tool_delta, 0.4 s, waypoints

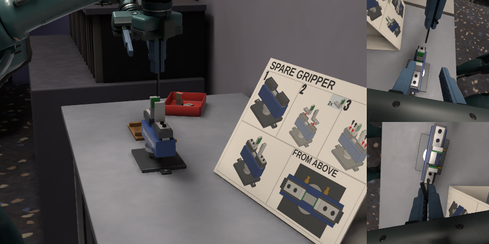R -59 289 1274, -1 100 6, 75 -3 66, 5. L -106 276 1407, 23 58 -78, -96 1 -27, 42. Base. Camera 541, 0 31 95, 100 0 0

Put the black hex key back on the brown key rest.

R503488491495528556495 L500500500501499500500 B500500500
